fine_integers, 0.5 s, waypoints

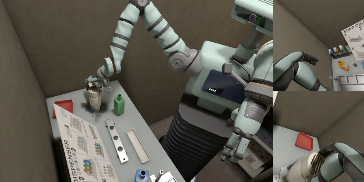R 268 -590 163, 0 0 -100, 18 -98 0, 52, tips 12 7 105, 18 72 106, 3 71 105. L 466 -35 439, 0 0 -100, -100 0 0, 81, tips 13 10 103, 18 -89 104, 3 -89 105. Base. Camera 749 -174 767, -68 -25 -69, -43 90 9
26829,-58960,16289,31289,2796,60,5202,1223,705,10468,1817,7188,10561,265,7145,10534,46594,-3533,43891,22204,-22214,-12,8060,1271,1030,10332,1783,-8901,10427,340,-8949,10525,0,0,0

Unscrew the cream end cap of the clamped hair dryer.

26766,-59007,16426,25970,17636,-4,3722,1455,3949,9765,1684,5184,10259,379,5928,10289,46608,-3624,43873,22210,-22223,-8,8060,1271,1030,10332,1783,-8901,10427,340,-8949,10526,-8,-10,4
